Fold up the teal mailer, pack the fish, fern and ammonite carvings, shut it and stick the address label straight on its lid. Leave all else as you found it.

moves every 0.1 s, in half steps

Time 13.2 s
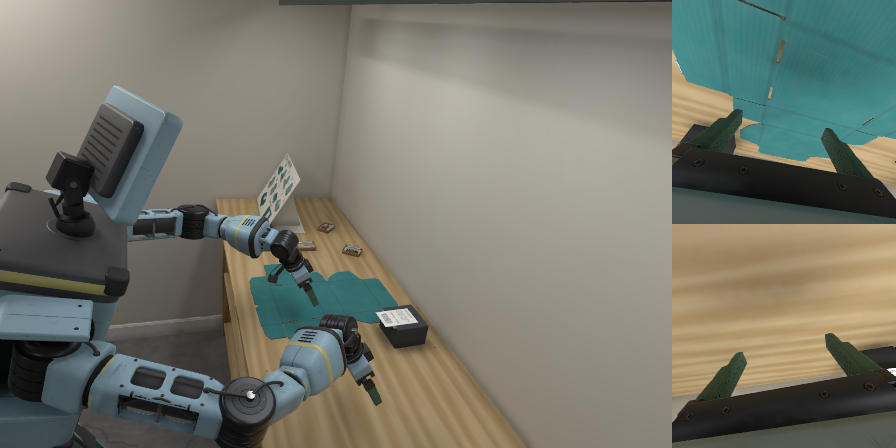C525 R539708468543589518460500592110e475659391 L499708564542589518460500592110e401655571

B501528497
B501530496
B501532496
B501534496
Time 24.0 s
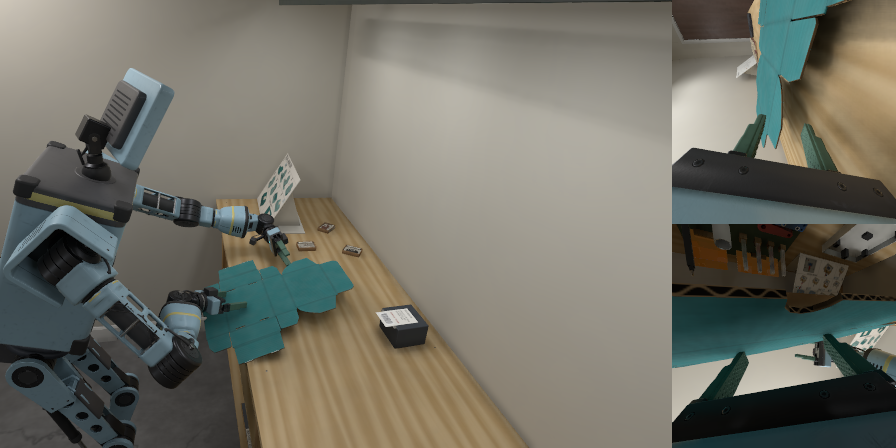C525 R436725572566529569426514566105e422697461 L476713625555528421511591539050e376681642

L518502451
L519502454500500500480
L519500454e504504491
L518500456500500500467e505502494
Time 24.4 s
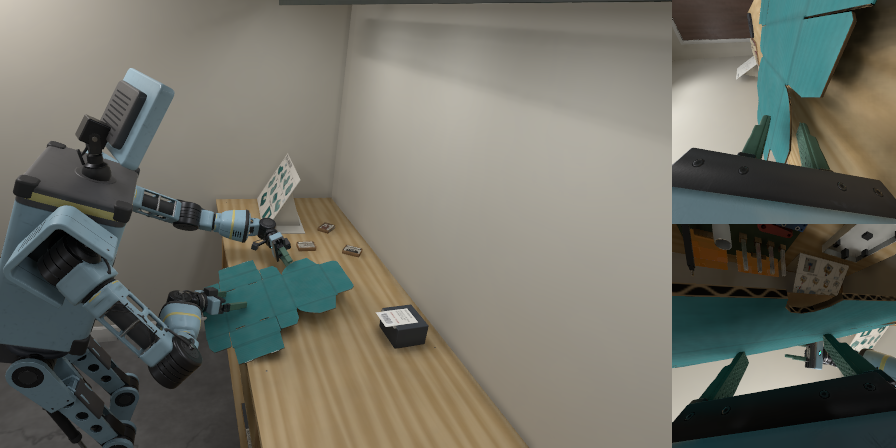C525 R436725572566529569426514566105e422697461 L479713616555528421511591539038e377683640

L510500473e502502494
hold
hold
R504510498496500505500 L503502500501500498500
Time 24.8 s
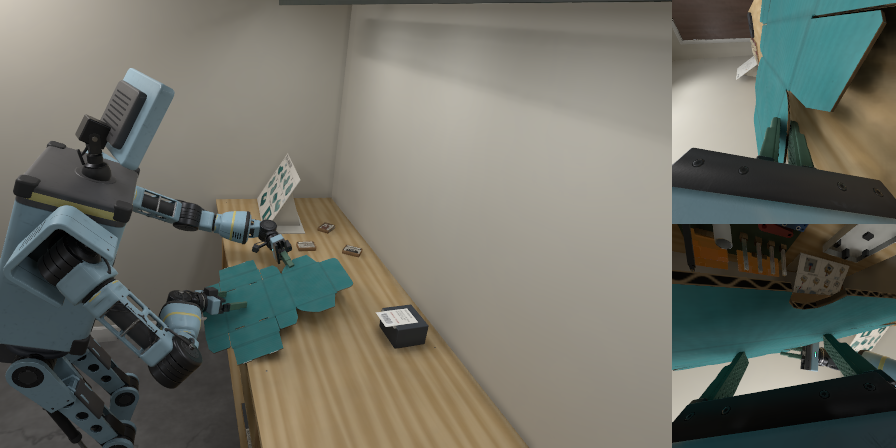C525 R436725572567529569426514566105e422697461 L481713611555528421511591539012e377683639

R505512496492500514500 L500500500505502494500
R505514496491500526500 L498496499509504487500
R502514497492500531500 L497496498513506482500
R502516497495500534500e518478496 L496498499513506479500
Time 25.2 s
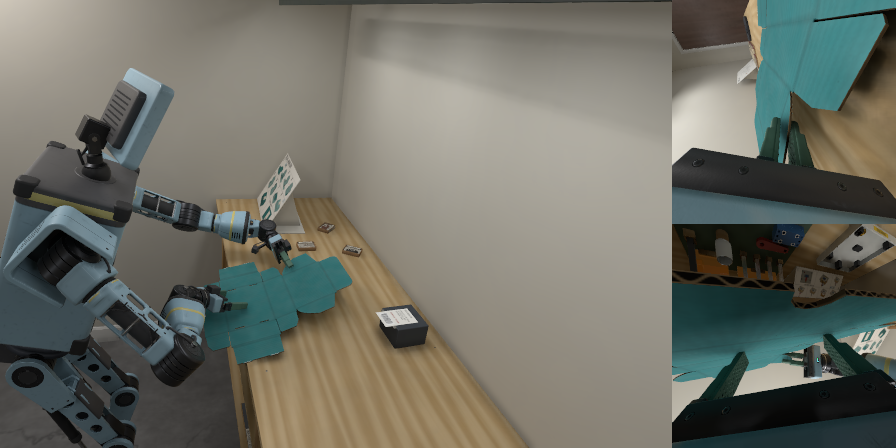C525 R436725572562541568424507565105e424694461 L480713611555528421519587544012e376684640

R505518496496500536500 L493500500513506479500
R505522496497500538500 L490498497514508481500
R502524497499500529500 L477478491521516468500
L465458487529526454500
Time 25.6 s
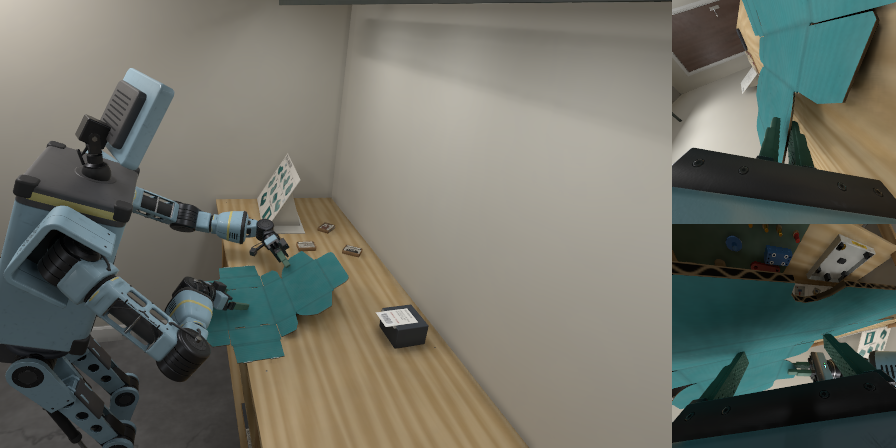C525 R436724572553552567423495564105e427690460 L477711610554527421538577552012e372686642

L455452484532530449500
L450458480532530449500e464500533
L447468478533530448500e463500530
L447476478533532448500e465502524
